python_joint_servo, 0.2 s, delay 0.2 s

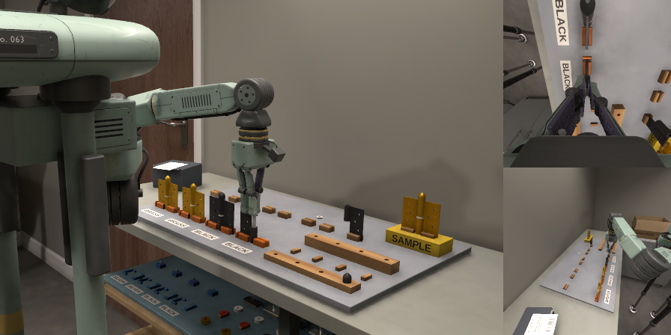R joints -58 104 67 128 65 99 21, 562 -55 98, 0 0 -100, 99 -10 0, 7. Torso joints 618. Base. Camera -294 -798 425, 74 64 -21, 66 -75 2
arm.servo_j([-1.015, 1.807, 1.174, 2.234, 1.136, 1.722, 0.372])
arm.gripper.move(0.007)
torso.move(0.618)
base.move(0.000, 0.000, 0.000)

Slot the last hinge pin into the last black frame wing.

arm.servo_j([-1.017, 1.794, 1.196, 2.249, 1.159, 1.708, 0.368])
arm.gripper.move(0.000)
